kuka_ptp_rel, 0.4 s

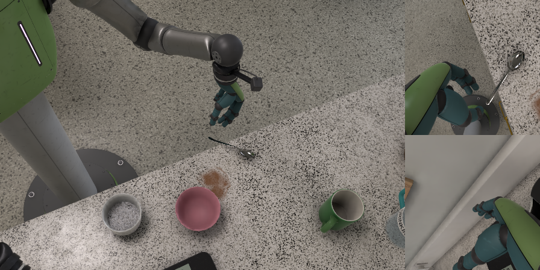R joints 28 29 -12 129 18 -80 129, 587 -198 303, 73 66 -15, 56 -72 -42, 96, tips 15 -12 123, 21 106 124, 4 106 125, -13 107 122, -28 104 102. L joints 8 27 9 116 35 -115 87, 435 316 40, 1 -65 -76, -25 -73 63, 29, tips 15 -24 124, 24 -69 125, 6 -69 125, -10 -40 66, -21 -39 60. Camera 678 -140 954, -24 38 -89, 77 63 6

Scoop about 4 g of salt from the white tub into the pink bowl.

L: PTP_REL {A1 -3.59, A2 2.38, A3 5.20, A4 -6.35, A5 17.01, A6 5.12, A7 15.33}
L: GRIP(29.0)
